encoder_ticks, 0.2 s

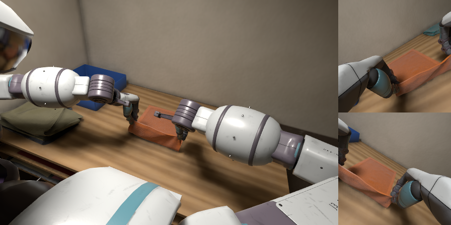R joints 102 52 -98 126 39 -69 85, 643 -113 109, 7 7 -99, 100 3 8, 0, tips 21 56 152, 30 70 154, 6 57 153. L joints 83 52 -76 126 36 -77 74, 645 120 114, 8 -7 -99, -100 3 -8, 0, tips 23 -47 154, 31 -64 155, 7 -59 154. Torso joints 516. Base. Camera 19 -249 683, 77 24 -58, 36 -93 9
3205,2639,934,3479,2486,1257,3013,0,21,56,152,30,70,154,6,57,153,2994,2640,1187,3481,2462,1171,2892,0,23,-47,154,31,-64,155,7,-59,154,516,0,0,2048

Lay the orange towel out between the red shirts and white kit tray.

3200,2639,932,3483,2496,1253,3013,0,26,86,137,29,48,145,7,49,148,2993,2645,1176,3492,2467,1165,2899,0,26,-84,137,28,-37,143,7,-49,147,517,0,0,2048
